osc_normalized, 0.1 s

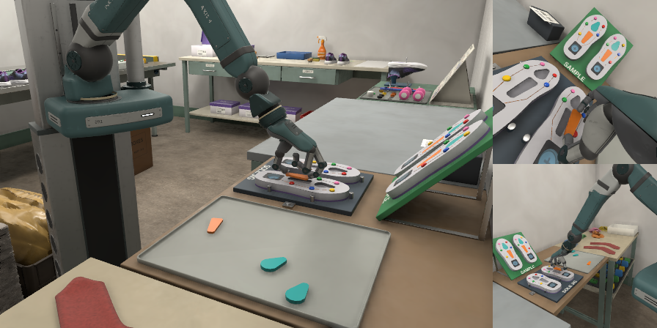R 556 280 44, -5 3 -100, 91 41 -3, 32, tips 16 15 108, 16 79 109, 6 44 64. Camera 1171 -352 388, -74 58 -34, 62 79 0

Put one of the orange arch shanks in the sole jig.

[-0.001, 0.006, -0.004, 0.000, 0.000, 0.000, 0.65, -0.003, 0.006, -0.001, -0.001, -0.007, 0.000, 0.000, 0.006, -0.006]
